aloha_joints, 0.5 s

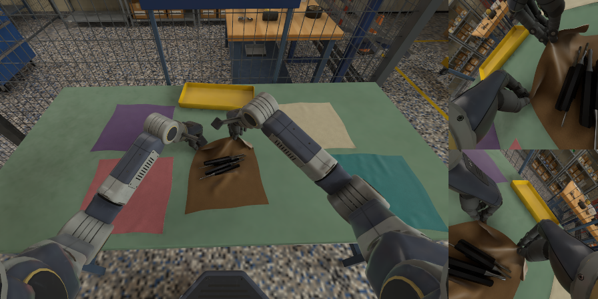R joints 19 51 -60 83 29 -74 27, 582 -34 925, 1 0 -100, 94 33 1, 0, tips 15 40 125, 21 50 126, 2 47 125, -13 47 122, -28 49 109. L joints 30 39 -57 85 28 -67 7, 575 102 874, 3 -2 -100, -92 39 -3, 0, tips 16 -41 124, 21 -52 126, 7 -45 125, -13 -47 122, -28 -49 109. Torso joints 599. Base. Head 0 52. Camera 109 0 1453, 61 0 -79, 0 -100 0
[0.525, 0.678, -0.991, 1.486, 0.492, -1.173, 0.131, 0.00, 0.016, -0.041, 0.124, 0.021, -0.052, 0.126, 0.007, -0.045, 0.125, -0.013, -0.047, 0.122, -0.028, -0.049, 0.109, 0.326, 0.899, -1.050, 1.453, 0.498, -1.298, 0.468, 0.00, 0.015, 0.040, 0.125, 0.021, 0.050, 0.126, 0.002, 0.047, 0.125, -0.013, 0.047, 0.122, -0.028, 0.049, 0.109, 0.599, 0.000, 0.000, 0.000, -0.001, 0.909]

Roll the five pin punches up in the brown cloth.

[0.505, 0.732, -0.962, 1.483, 0.527, -1.215, 0.135, 0.00, 0.019, -0.072, 0.108, 0.019, -0.032, 0.117, 0.005, -0.039, 0.121, -0.013, -0.047, 0.122, -0.028, -0.050, 0.109, 0.326, 0.899, -1.049, 1.453, 0.498, -1.298, 0.468, 0.00, 0.019, 0.072, 0.109, 0.019, 0.031, 0.117, 0.005, 0.038, 0.120, -0.013, 0.048, 0.121, -0.028, 0.049, 0.109, 0.599, 0.000, 0.000, 0.000, -0.001, 0.910]
